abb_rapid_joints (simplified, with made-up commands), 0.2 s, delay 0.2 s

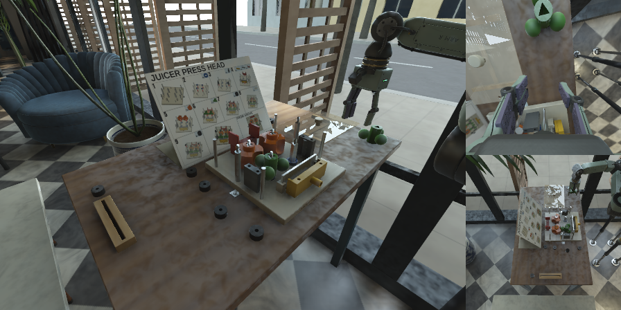R joints 104 101 -72 121 -71 98 -57, 516 -255 130, 0 1 -100, -98 21 0, 58. Torso joints 611. Base. Camera 273 478 422, 64 -55 -54, -66 -75 -1
MoveAbsJ [104.3,101.1,-72.3,121.5,-70.8,98.5,-57.3], v10, fine, tool0;
g_MoveTo 57.5;
Set_torso [611.4];
Set_base [0.0,0.0,0.0];

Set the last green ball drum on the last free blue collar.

MoveAbsJ [110.1,101.1,-77.1,112.7,-74.7,97.2,-72.8], v300, fine, tool0;
